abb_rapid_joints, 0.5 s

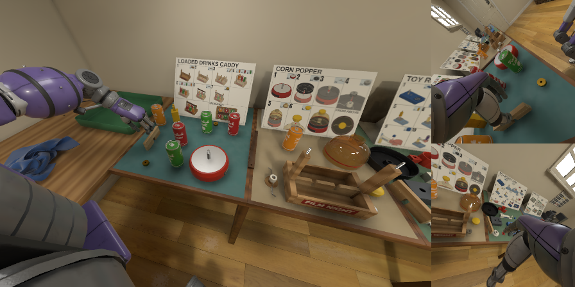R joints 124 83 -71 129 -106 86 -126, 449 -320 269, 0 0 -100, 98 -17 0, 96, tips 15 -12 123, 21 106 124, 4 106 125, -13 107 122. L joints 124 104 -105 77 131 -70 -102, 342 576 96, 18 10 -98, -49 87 0, 32, tips 15 -23 124, 24 -71 126, 6 -71 125, -10 -40 67. Torso joints 375. Base. Head 38 45. Camera 167 51 477, 56 44 -70, 62 -78 0
T_ROB_R: MoveAbsJ [123.7,83.4,-70.6,128.9,-105.9,85.8,-125.8], vmax, fine, tool0;
T_ROB_R: g_MoveTo 96.0;
T_ROB_R: Set_thumb [14.9,-12.1,123.0];
T_ROB_R: Set_index [21.1,105.7,124.2];
T_ROB_R: Set_middle [4.0,106.3,125.3];
T_ROB_R: Set_ring [-12.5,106.7,121.6];
T_ROB_L: MoveAbsJ [124.4,103.7,-105.4,77.1,130.7,-70.1,-102.3], vmax, fine, tool0;
T_ROB_L: g_MoveTo 32.4;
T_ROB_L: Set_thumb [14.7,-23.4,124.5];
T_ROB_L: Set_index [23.6,-70.7,125.6];
T_ROB_L: Set_middle [6.4,-70.9,125.4];
T_ROB_L: Set_ring [-9.9,-40.2,66.5];
Set_torso [375.4];
Set_base [0.0,0.0,0.0];
Set_head [38.5,44.7];

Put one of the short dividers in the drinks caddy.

T_ROB_R: Set_thumb [14.9,-12.0,123.1];
T_ROB_L: MoveAbsJ [122.4,100.7,-115.1,74.6,138.3,-61.9,-110.8], vmax, fine, tool0;
T_ROB_L: g_MoveTo 32.0;
T_ROB_L: Set_thumb [14.8,-23.4,124.5];
T_ROB_L: Set_index [23.6,-71.0,125.3];
T_ROB_L: Set_middle [6.4,-70.3,124.9];
T_ROB_L: Set_ring [-9.9,-40.1,65.7];
Set_base [0.0,-0.1,0.0];
